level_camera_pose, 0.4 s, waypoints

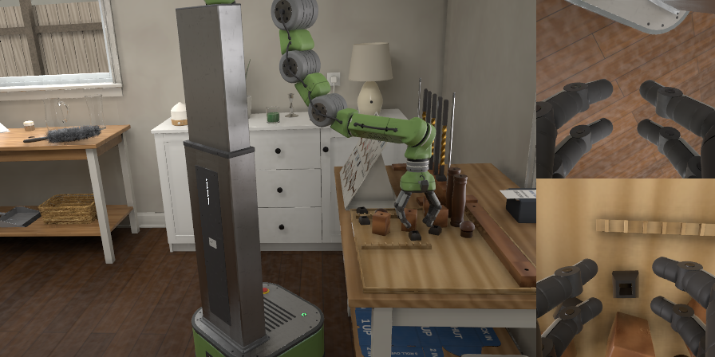R 399 571 1269, 0 99 -12, -100 0 3, 42, tips 18 -29 147, 18 29 147, -18 29 147, -18 -29 147. L -234 795 1954, -26 93 -24, -46 -34 -82, 20, tips 18 18 146, 18 -18 146, -18 -18 146, -18 18 146. Base. Camera 1402, -2 31 95, 100 5 0
R600643567500599488400500503042t500500500i500500500m500500500r500500500 L441699738474593476454466418020t500500500i500500500m500500500r500500500 B500500500

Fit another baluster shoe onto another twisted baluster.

R600654566500599488400500504043m500501500r500501500
